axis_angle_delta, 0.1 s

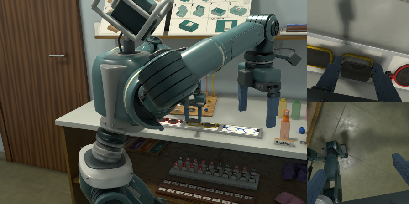R 252 -386 1087, 0 0 -100, -2 -100 0, 110. L 348 204 846, 4 5 -100, -76 65 1, 49. Base. Camera -191 -1003 1365, 27 91 -31, 95 -30 -5

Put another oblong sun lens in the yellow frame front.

left position: 0.0 0.0 -0.5; rotation: 0.01 -1.00 0.00 0.4; gripper: 4.5
base: 0.0 0.0 0.0
